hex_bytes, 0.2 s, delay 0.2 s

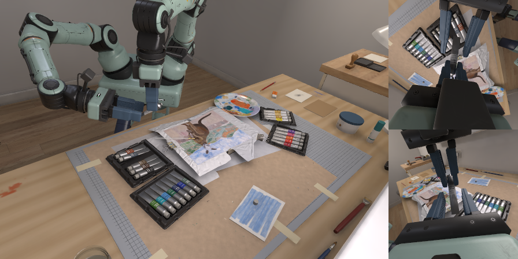R -121 384 593, 99 16 1, 1 0 -100, 40. L -81 358 596, 2 100 0, -2 0 100, 16. Camera 561, 6 59 81, 100 -10 0

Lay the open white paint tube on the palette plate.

81B8026D180080080092967597D83C84F84675DD5C
